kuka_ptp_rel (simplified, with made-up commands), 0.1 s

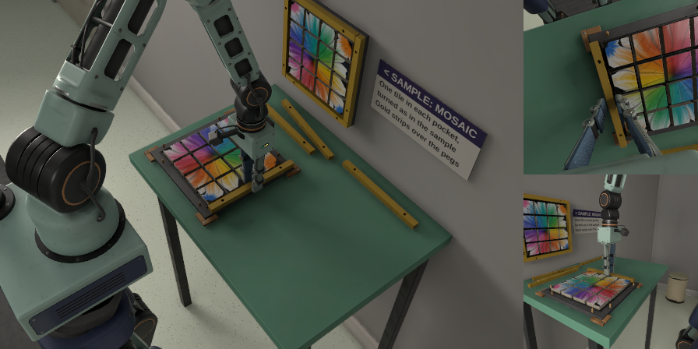R joints -19 45 -11 119 26 19 -14, 434 66 44, 0 0 -100, 0 100 0, 24. Torso joints 438. Base. Camera -58 -628 1035, 39 53 -75, 80 -60 0

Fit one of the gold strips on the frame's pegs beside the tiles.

PTP_REL {A1 -0.26, A2 -0.94, A3 -0.43, A4 0.39, A5 -0.29, A6 0.59, A7 0.17}
GRIP(23.9)
